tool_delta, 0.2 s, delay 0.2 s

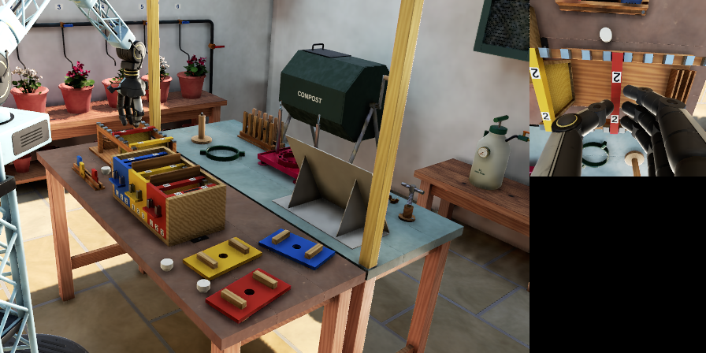R -486 646 1989, 0 100 0, -62 0 78, 13, tips 0 -19 176, 30 17 178, 0 17 178, -30 17 178. Base. Camera 832, 3 40 92, 100 -7 0

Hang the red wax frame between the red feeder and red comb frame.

R500499519500500500501t500500500i500500500m500500500r500500500 B500500500
